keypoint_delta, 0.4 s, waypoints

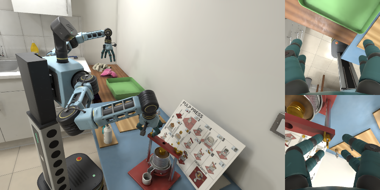R 82 484 612, 15 90 41, -94 0 33, 36, tips 18 -26 131, 19 26 131, -19 26 131, -19 -25 131. L -273 376 1425, 0 100 0, 75 0 -66, 112, tips 19 66 131, 19 -66 131, -19 -66 131, -19 66 131. Base. Camera 1508, 4 45 89, 100 -10 0

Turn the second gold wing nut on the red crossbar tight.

R525497530460522441487522426t500508500i500492500m500492500r500508500 L500500500 B500500500
